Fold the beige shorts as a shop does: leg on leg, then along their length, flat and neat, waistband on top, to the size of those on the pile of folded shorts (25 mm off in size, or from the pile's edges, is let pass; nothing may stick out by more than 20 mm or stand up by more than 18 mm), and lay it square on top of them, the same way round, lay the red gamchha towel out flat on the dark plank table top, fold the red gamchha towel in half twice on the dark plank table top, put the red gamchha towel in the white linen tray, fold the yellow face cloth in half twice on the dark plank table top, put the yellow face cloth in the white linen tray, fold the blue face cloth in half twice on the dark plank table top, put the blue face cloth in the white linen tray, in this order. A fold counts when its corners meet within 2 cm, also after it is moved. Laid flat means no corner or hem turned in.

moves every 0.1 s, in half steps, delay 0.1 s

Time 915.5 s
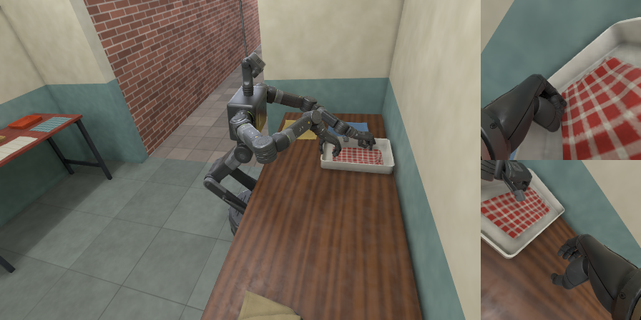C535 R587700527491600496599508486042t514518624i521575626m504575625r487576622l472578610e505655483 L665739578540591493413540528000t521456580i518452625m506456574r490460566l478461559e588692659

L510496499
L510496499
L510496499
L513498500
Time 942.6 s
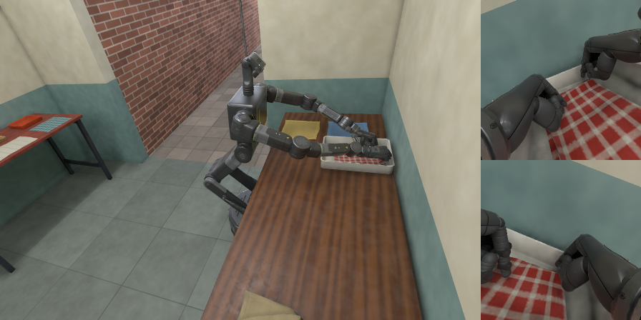C535 R672734547555581521583450474000t521544580i517548625m506544574r490540566l478538559e550690532 L665738573519587455411535529000t521456580i518452624m506456574r490460566l478461559e589690665

R496506501499502503500
R497508503499502504500
R497508503499502504500
R496508501499502503500
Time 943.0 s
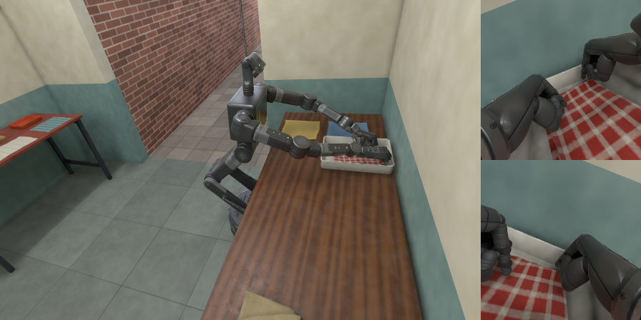C535 R672736547554581520583451473000t521544580i517548625m506544574r490540566l478538559e550690533 L665738573519587455411535529000t521456580i518452624m506456574r490460566l478461559e589690665

R494508502499502503500
R494510502 L496498499
R496510501
R496512501
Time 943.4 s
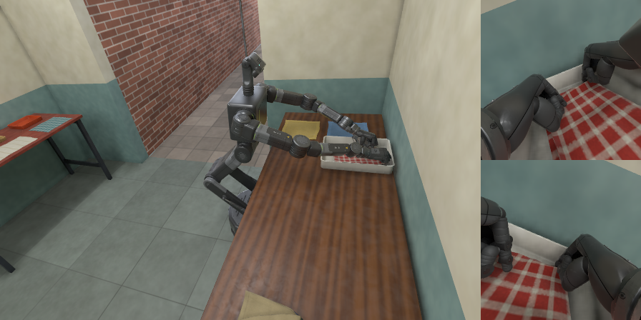C535 R672738547553583519584453473000t521544580i517548625m506544574r490540566l478538559e551691534 L665738573519587455411535529000t521456580i518452624m506456574r490460566l478461559e589690665

R494510500
R494510500
R494508502
R494506502
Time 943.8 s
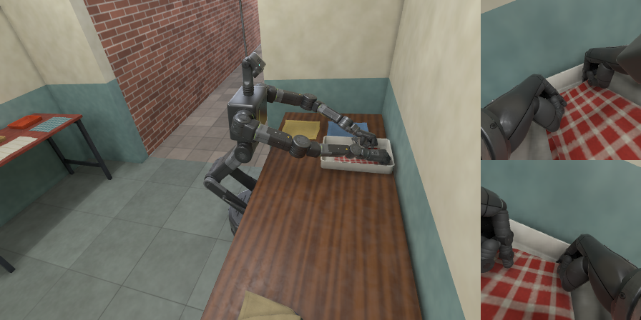C535 R672741547553583519584453473000t521544580i517548625m506544574r490540566l478538559e551692536 L665738573519587455411534529000t521456580i518452624m506456574r490460566l478461559e589690665

hold
R496504501
hold
R496498501
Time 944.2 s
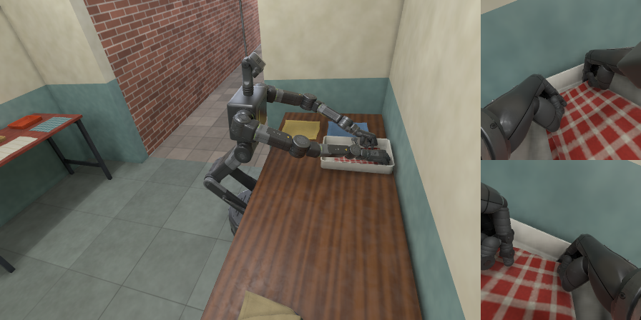C535 R672741548553582519584452473000t521544580i517549625m506544574r490540566l478538559e551692537 L665738573519587455411535529000t521456580i518452624m506456574r490460566l478461559e589690665

Ri500499500
hold
Ri500498499
hold
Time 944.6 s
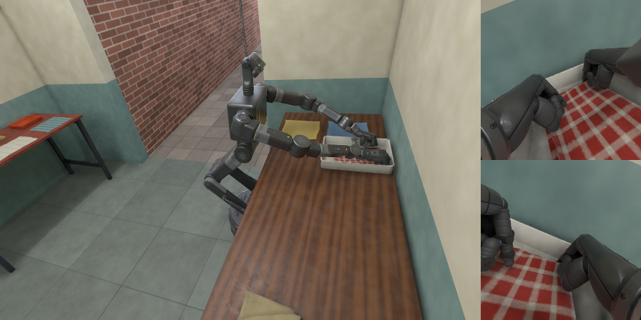C535 R672741548553583519584453473000t521544580i517548625m506544574r490540566l478538559e551692537 L665738573519587455411534529000t521456580i518452624m506456574r490460566l478461559e589690665

Ri500500501
R496500499
L498498501
Ri500499500 L498500501
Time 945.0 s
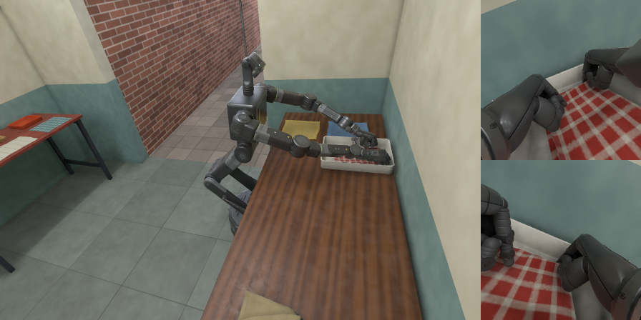C535 R672741548553583519584453473000t521544580i517548624m506544574r490540566l478538559e551692537 L665738573519587455411535529000t521456580i518452624m506456574r490460566l478461559e589690665

Ri500499500 L498502501
L498506501
L498508501
L498508501
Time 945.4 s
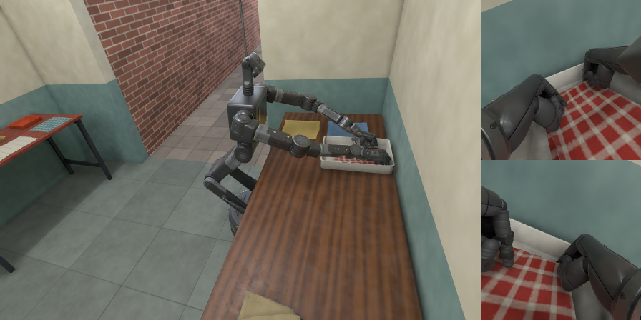C535 R672741548553583519584453473000t521544580i517547624m506544574r490540566l478538559e551692537 L665739573519587455411535529000t521456580i518452624m506456574r490460566l478461559e589691665

L499506498498500501500
Ri500501500 L499504498
hold
L498500501
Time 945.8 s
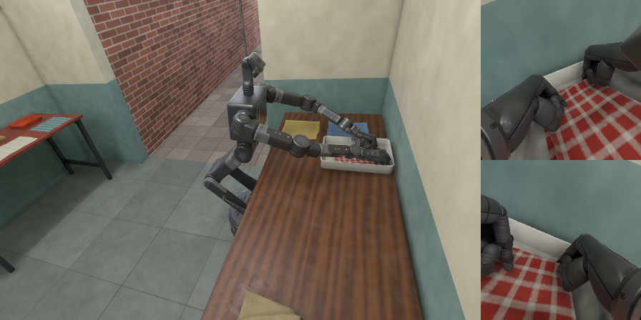C535 R672741548553583519584453473000t521544580i517547624m506544574r490540566l478538559e551692537 L665741573519587454411534529000t521456580i518452624m506456574r490460566l478461559e589692664

Ri499502501
hold
Ri499503501 Li499500500
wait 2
Li500499500
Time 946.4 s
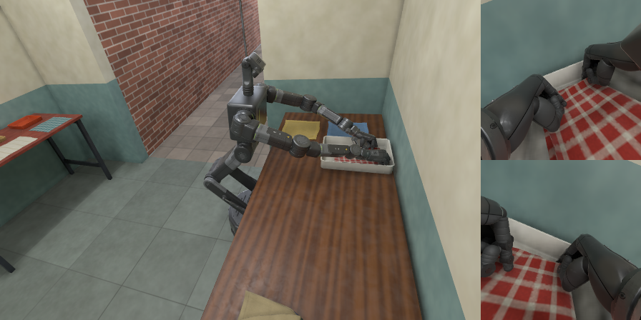C535 R672741548553583519584453473000t521544580i517549625m506544574r490540566l478538559e551692537 L665741573519587454411534529000t521456580i517452624m506456574r490460566l478461559e589692664

hold
L497498503
Ri500499500 L495498504
L494498506i499497501
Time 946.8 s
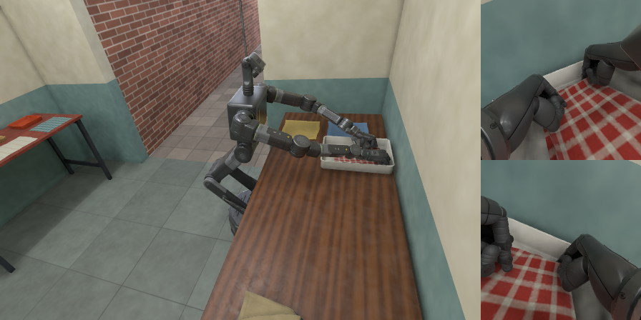C535 R672741548553583519584453473000t521544580i517549625m506544574r490540566l478538559e551692537 L665741573519587454411534529000t521456580i518454624m506456574r490460566l478461559e589692664

L494498506
L492500507i499497501
L492500507
L494498508
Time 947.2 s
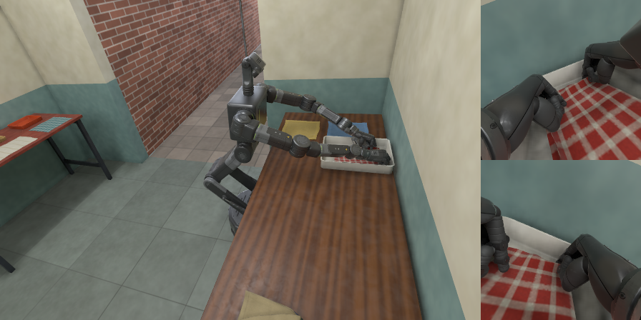C535 R672741548553583519584453473000t521544580i517549625m506544574r490540566l478538559e551692537 L664741574519587454411534529000t521456580i517451625m506456574r490460566l478461559e588692666

L494498508
hold
Ri500499500 L495500504
Li500501499
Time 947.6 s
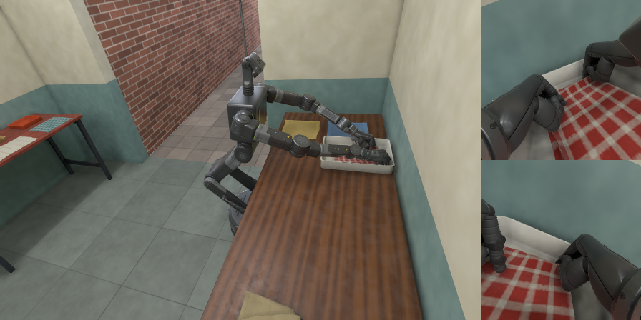C535 R672741548553583519584453473000t521544580i517549625m506544574r490540566l478538559e551692537 L663741575519587454411534529000t521456580i517450625m506456574r490460566l478461559e588693668

Ri500499499 Li500502499
L498498501
Li499499500
hold
Ri500501500 Li499498501l499500500
hold
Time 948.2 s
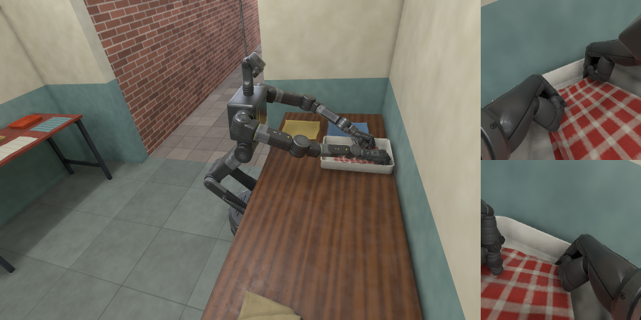C535 R672741548553583519584453473000t521544580i517546624m506544574r490540566l478538559e551692537 L663741575519587455411534529000t521456580i517454624m506456574r490460566l478461559e588693668

L498490501
L498478501l500499501
L497464499500502500500
L494456500
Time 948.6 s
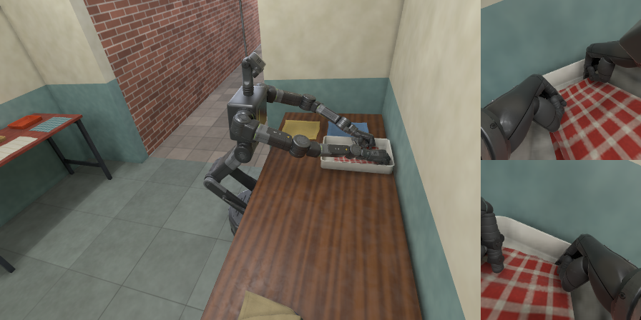C535 R672741548553583519584453473000t521544580i518546624m506544574r490540566l478538559e551692537 L663740576519587455410534529000t521456580i517452625m506456574r490460566l477461560e588692669

L487456504503500501500l500500499
L477458507505498503500
L466460511508498504500e507472523
L459462515509498503500e505472528
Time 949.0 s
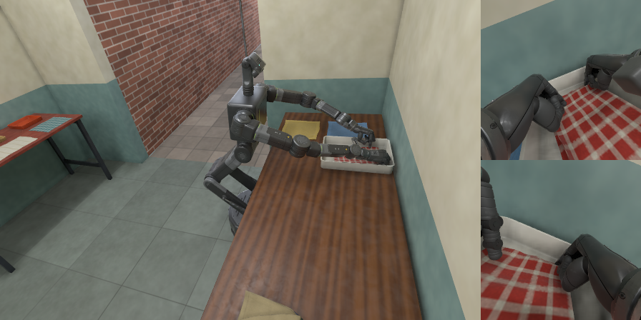C535 R672741548553583519584453473000t521544580i518546624m506544574r490540566l478538559e551692537 L661732576518588456410533529000t521456580i517452625m506456574r490460566l477461560e590688672

Ri499502501 L449468518511498503500e503476530
L442472521512496505500e501480529
Ri499504501 L445480520512496505500
L454486515510498505500
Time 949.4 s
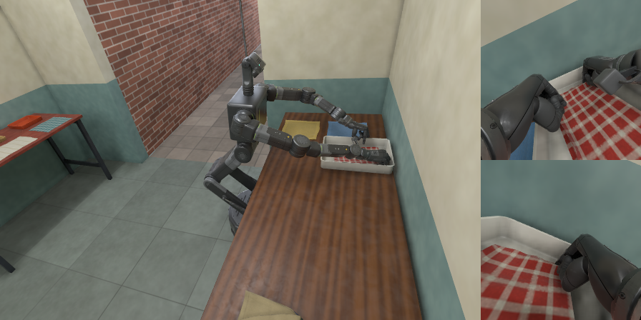C535 R672741548553583519584453473000t521544580i517547624m506544574r490540566l478538559e551692537 L652726580517591463409529530000t521456580i517452625m506456574r490460566l477461559e590683678

L471494509507500502500
Ri499504501 L486494502504500501500
Ri499505501
hold
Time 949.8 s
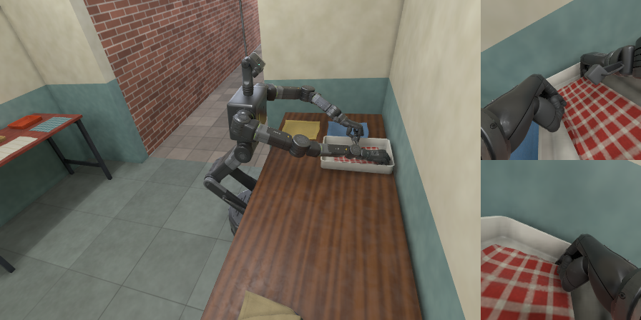C535 R672741548553583519584453473000t521544580i517547624m506544574r490540566l478538559e551692537 L646724583516593467408526530000t521456580i517452625m506456574r490460566l477461559e590682681

hold
Ri499505501
Ri499506501
L499498498
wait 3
R496498499498502501500i499506501
R493498498
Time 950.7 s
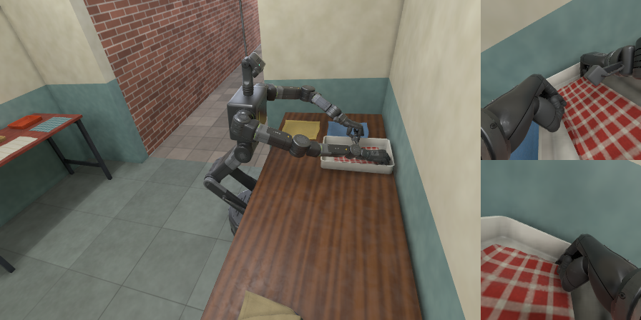C535 R672741548553583519584453473000t521544580i517548625m506544574r490540566l478538559e551692537 L646724582516593468408526530000t521456580i517452625m506456574r490460566l477461559e590682681

R490500495496504501500
R489498493494506502500i499504501
R489498493494508502500i499503500
R489498491494508502500
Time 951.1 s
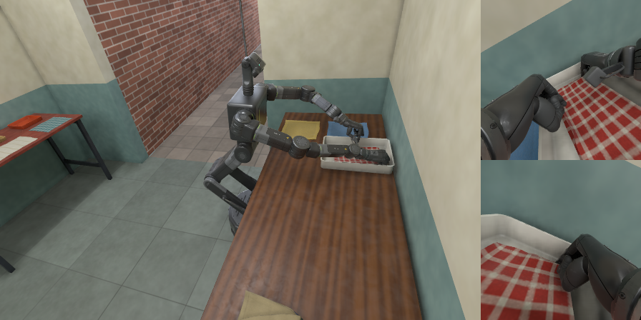C535 R671741547553584516583453472000t521544580i517550625m506544574r490540566l478538559e550693535 L646724582516593468408526530000t521456580i517452625m506456574r490460566l477461559e590682681

R487498492494506502500i499502500
R487498494495506504500
R489498493495506504500i499503500
R489498493494508502500i499505501
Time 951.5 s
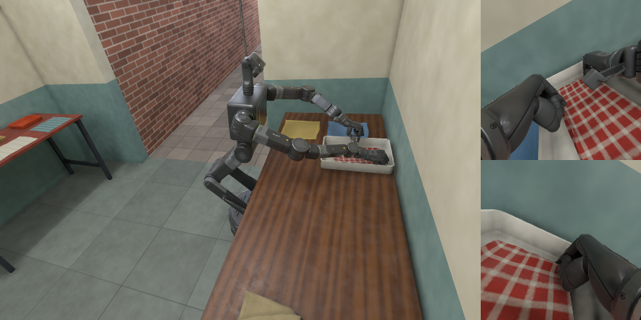C535 R669741545552585510583453470000t521544580i517549625m506544574r490540566l478538559e549694532 L646724582516593468408526530000t521456580i517452625m506456574r490460566l477461559e590682681

R489498493492506502500
R489498493494506502500
R492498494494506502500i499503500
R492498496i499503500
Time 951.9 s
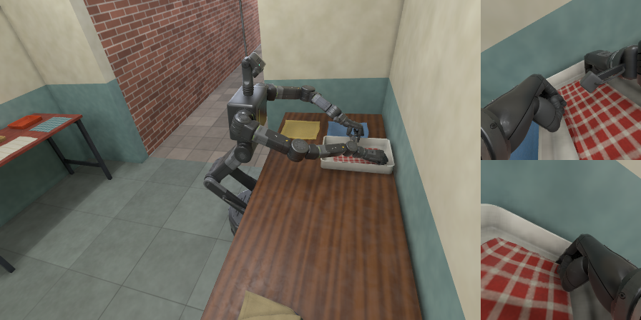C535 R668741544551586504582453468000t521544580i517550625m506544574r490540566l478538559e548695531 L646724582516593468408526530000t521456580i517452625m506456574r490460566l477461559e590682681

hold
Ri499504500
hold
hold
R497488499 L494486513504500501500
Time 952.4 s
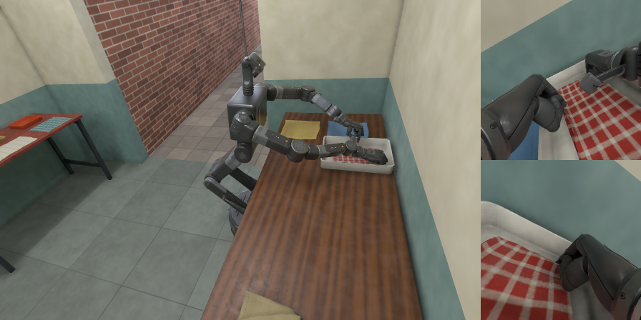C535 R667741543550586502582453467000t521544580i517550625m506544574r490540566l478538559e547695531 L646724582516593468408526530000t521456580i517452625m506456574r490460566l477461559e590682681

R497478499i499504501 L488472527511498501500
R498462501500498500500i499505501 L481452544518496503500
R497452503i499500500 L475444554522494503500
R496446501i500498500 L474444557522496503500
